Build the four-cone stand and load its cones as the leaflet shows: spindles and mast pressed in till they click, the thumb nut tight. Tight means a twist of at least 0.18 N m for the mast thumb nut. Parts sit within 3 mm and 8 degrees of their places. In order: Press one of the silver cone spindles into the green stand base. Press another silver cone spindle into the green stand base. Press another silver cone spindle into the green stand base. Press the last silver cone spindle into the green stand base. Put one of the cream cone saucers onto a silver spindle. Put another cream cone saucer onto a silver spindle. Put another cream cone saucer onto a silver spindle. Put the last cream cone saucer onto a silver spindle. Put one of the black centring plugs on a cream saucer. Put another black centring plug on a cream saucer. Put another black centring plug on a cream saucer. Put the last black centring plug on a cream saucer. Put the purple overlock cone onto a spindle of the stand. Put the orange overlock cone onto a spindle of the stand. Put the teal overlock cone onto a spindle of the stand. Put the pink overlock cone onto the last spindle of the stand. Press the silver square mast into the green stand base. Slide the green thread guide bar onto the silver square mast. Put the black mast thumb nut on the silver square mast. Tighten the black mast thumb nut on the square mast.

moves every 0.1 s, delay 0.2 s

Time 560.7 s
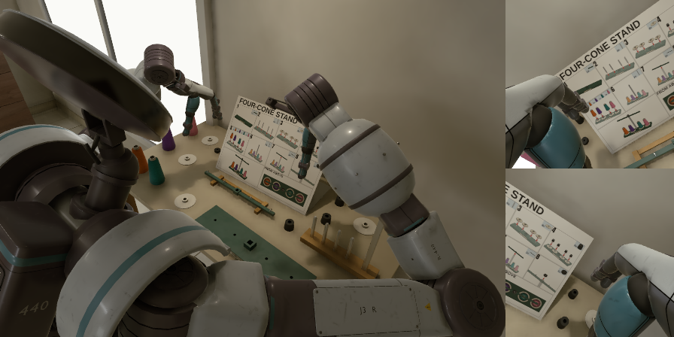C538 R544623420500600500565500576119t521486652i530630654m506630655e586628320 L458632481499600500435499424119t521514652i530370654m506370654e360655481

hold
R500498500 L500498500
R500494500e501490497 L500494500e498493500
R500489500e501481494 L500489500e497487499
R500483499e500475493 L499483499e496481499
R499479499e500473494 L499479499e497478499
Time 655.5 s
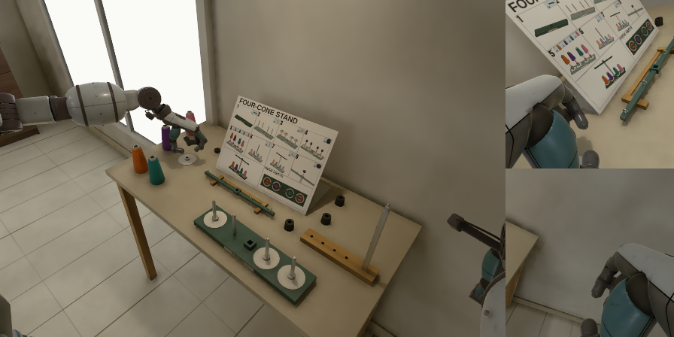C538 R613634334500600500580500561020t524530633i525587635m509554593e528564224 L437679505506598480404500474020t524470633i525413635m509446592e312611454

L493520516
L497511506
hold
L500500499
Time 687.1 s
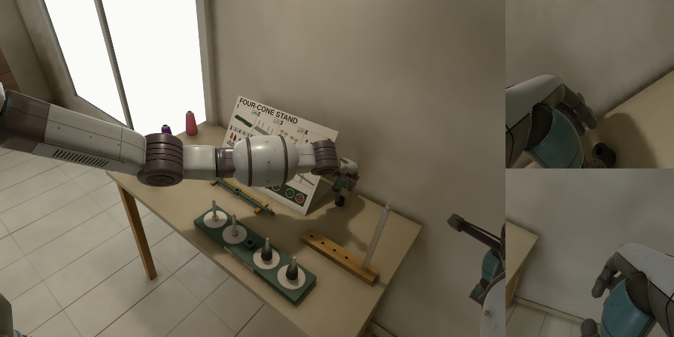C538 R613634334500600500580500561020t524530633i525587635m509554593e528564224 L577681452509599510432513428046t521475653i534409655m509409654e440621413

L501511500t500499500i500502499e501497504
L500515500t500495500i499503500m500502500e502495504
L500517500t500499500i499500500m500501500e502497501
L500514500e502497500
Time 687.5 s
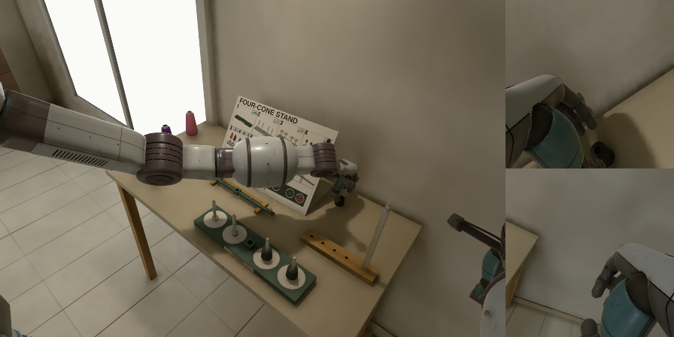C538 R613634334500600500580500561020t524530633i525587635m509554593e528564224 L577684452509599511432514428043t521474653i534411654m509409654e440620414

L499513499t500494499i500503499m500503499e502498500
L500506500t500499500i501501500m500501500e501499501
Lt500499500
Lt501494499i500502500m500503500
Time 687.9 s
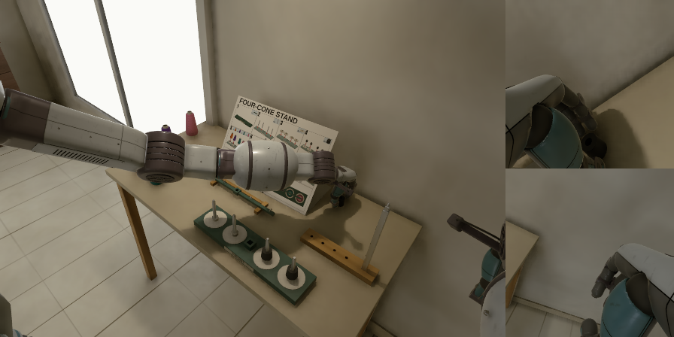C538 R613634334500600500580500561020t524530633i525587635m509554593e528564224 L577690452509599511432514428039t521471653i533412654m509411654e441619414

Lt500501500i500499500m501500500
L500500500t500501500i500500501m500501500
L500501500t500499501i500503501m500503501
L500501501m500504500
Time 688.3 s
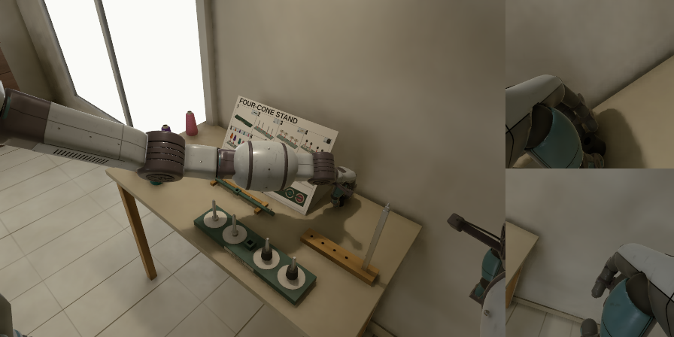C538 R613634334500600500580500561020t524530633i525587635m509554593e528564224 L577690452509599510432514428033t522467652i534414654m509413654e441619414

Li500507499m500505500
Lt500496500i500507500m500505500
Lt500496500i500506500m500505500
Lt500501500i499500500m500505500
